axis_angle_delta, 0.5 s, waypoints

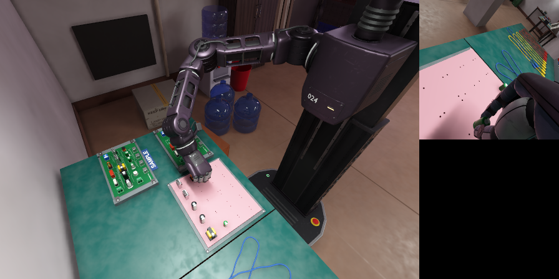R 490 -92 64, 0 1 -100, -16 99 1, 2, tips 13 28 105, 13 49 106, 6 37 54, -8 34 48, -18 34 43. Base. Camera 682 225 640, -39 -57 -73, -83 56 1

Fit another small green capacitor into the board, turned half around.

position: -1.1 -3.8 0.1; rotation: 0.00 0.00 -1.00 21.6; gripper: 0.0; thumb: 0.2 1.2 -0.4; index: 0.2 -1.1 -0.4; middle: 0.0 0.1 -0.2; ring: 0.0 0.0 0.0; little: 0.0 0.1 -0.1
base: 0.0 0.0 0.0
